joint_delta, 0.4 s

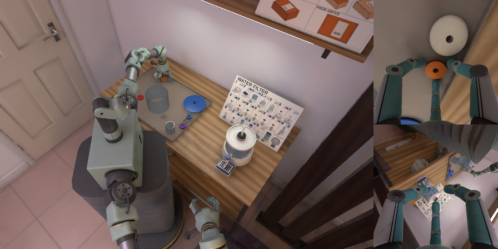R joints 60 79 -42 119 -75 91 103, 354 -248 299, -1 76 -64, -1 64 76, 40, tips 0 -28 147, 24 14 147, -24 14 147. L joints 77 90 -115 48 -83 74 19, 208 792 19, 0 0 -100, 0 100 0, 54, tips 0 34 147, 30 -17 146, -31 -18 146. Torso joints 344. Base. Camera 276 -551 1268, 4 59 -81, 100 -9 -2

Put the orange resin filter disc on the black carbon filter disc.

R501499500500499501501501t500499501i500500500m499500500 L498500498503501494505492t500495500i496502500m504502500 B500500500
